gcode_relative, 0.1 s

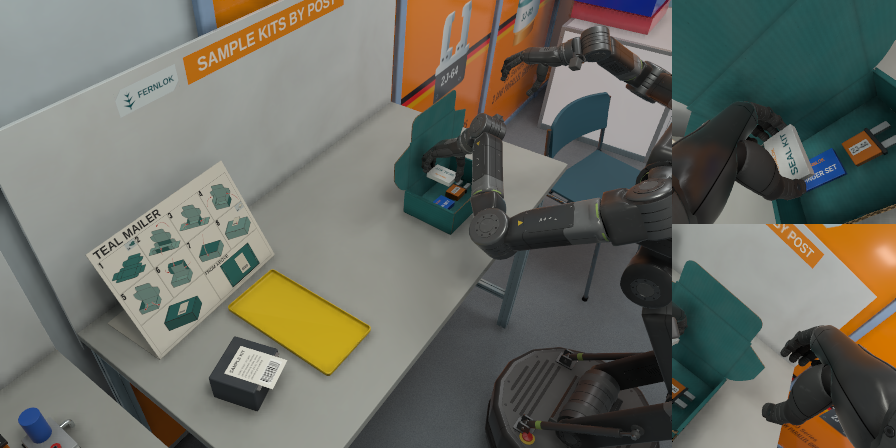R 494 -189 341, 36 9 -93, 91 19 37, 67, tips 15 6 124, 21 88 125, 4 88 125, -12 89 122, -27 90 109. L 562 45 138, 4 0 -100, -100 0 -4, 69, tips 15 -6 125, 21 -90 126, 4 -90 125, -13 -91 122, -27 -87 109. Base. Camera -64 1257 1125, 49 -57 -66, -77 -64 -2

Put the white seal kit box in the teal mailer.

T1 G91 G1 X0.0 Y0.0 Z0.0 A0.0 B0.0 C0.0 S67.3
T2 G91 G1 X0.2 Y0.2 Z-13.1 A0.0 B0.0 C0.0 S54.5
